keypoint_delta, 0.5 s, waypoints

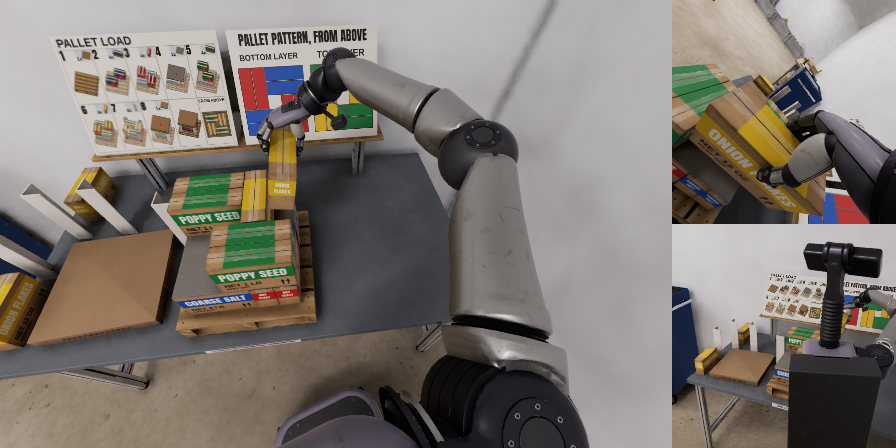R -118 374 485, -19 98 -2, -97 -19 -12, 50, tips 13 7 105, 18 69 106, 4 70 105, -10 70 102. Base. Head -23 53. Camera 787, 0 80 60, 100 0 0

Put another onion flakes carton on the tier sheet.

R499596502483496491514501493t502534492i499480496m500490498r500495499 B500500500
